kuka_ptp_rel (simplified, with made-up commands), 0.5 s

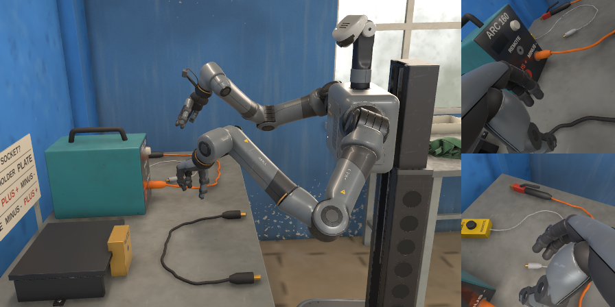R joints 57 34 -31 102 31 -115 132, 662 -147 256, 44 39 -81, 24 -92 -31, 54, tips 17 11 124, 27 82 125, 6 82 125, -13 40 66. L joints 22 42 -6 118 63 -80 -6, 571 198 133, 6 -13 -99, -72 68 -14, 53, tips 17 -12 123, 27 -82 124, 6 -82 125, -13 -40 67. Torso joints 582. Base. Camera 384 1364 631, 6 -95 -31, -100 -6 -2

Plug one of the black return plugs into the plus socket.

R: PTP_REL {A1 0.01, A2 -0.08, A3 0.02, A4 -0.06, A5 -0.07, A6 -0.01, A7 -0.05}
R: GRIP(54.3)
L: PTP_REL {A1 8.93, A2 -0.71, A3 -5.69, A4 -10.03, A5 13.29, A6 -12.31, A7 -5.27}
L: GRIP(53.2)
